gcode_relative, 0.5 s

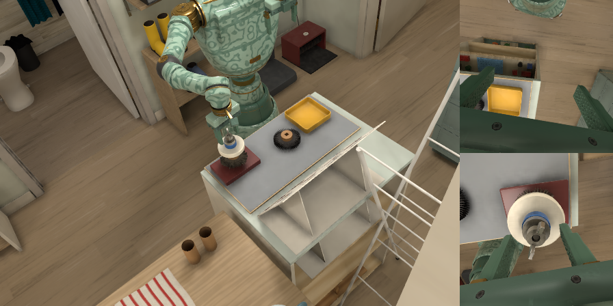R 585 -388 1086, 1 0 -100, 18 -98 0, 62. L 309 48 1187, 0 0 -100, 0 100 0, 110. Base. Camera 1481 -746 2113, -61 24 -76, 52 84 -15

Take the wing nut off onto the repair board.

T1 G91 G1 X0.6 Y-0.2 Z-0.8 A0.0 B0.0 C0.0 S0.2
